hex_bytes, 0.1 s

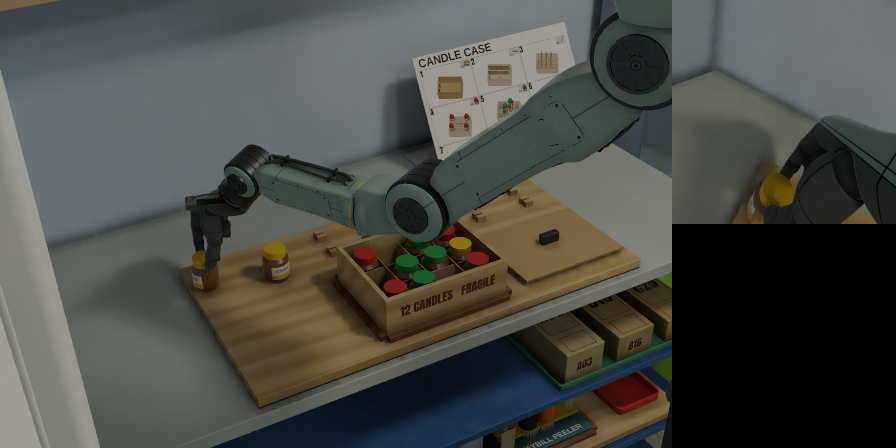R -289 947 1395, -18 98 -9, -44 0 90, 19, tips 20 30 148, 20 83 149, 8 52 86, -13 48 76. Base. Camera 1860, -2 54 84, 100 5 0

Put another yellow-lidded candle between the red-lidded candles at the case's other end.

82D80071F800800800F728008008008008008008008007F2800800800800800800
